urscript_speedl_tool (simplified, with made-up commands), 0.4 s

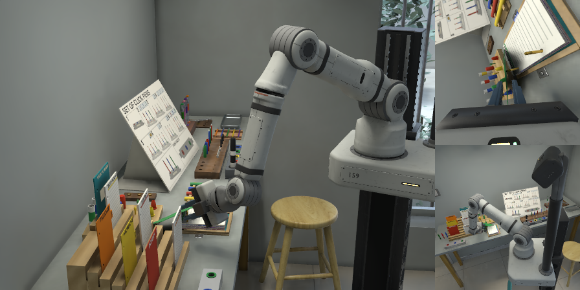R -87 677 1442, -67 50 55, 39 87 -31, 20. Base. Camera 1531, 0 32 95, 100 0 0

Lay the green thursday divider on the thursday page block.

speedl(in_tool([0.000, -0.001, 0.027, -0.01, 0.01, 0.02]), a=5)
rq_move(210)
set_base([0.000, 0.000, 0.000])
